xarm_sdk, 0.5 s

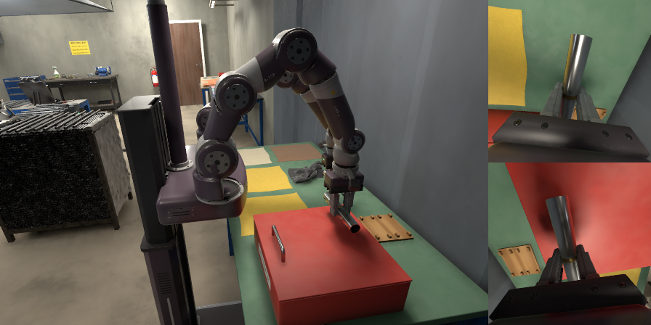R 411 -193 164, -1 0 -100, -100 1 1, 30. L 526 79 108, 8 0 -100, 100 0 8, 29. Base. Camera 57 -844 631, 10 91 -40, 99 -13 -4
right.set_servo_cartesian([411.2, -193.2, 164.1, 179.7, 0.1, -90.4])
right.set_gripper_position(270)
left.set_servo_cartesian([526.0, 79.1, 108.1, 175.2, 0.0, 89.9])
left.set_gripper_position(262)
base.move(0.0, 0.0, 0.0)

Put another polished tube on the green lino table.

right.set_servo_cartesian([426.1, -164.6, 162.4, 179.8, 0.3, -90.4])
right.set_gripper_position(0)
left.set_servo_cartesian([489.3, 123.1, 104.2, 177.6, 0.0, 89.8])
left.set_gripper_position(0)
base.move(0.0, 0.1, 0.0)
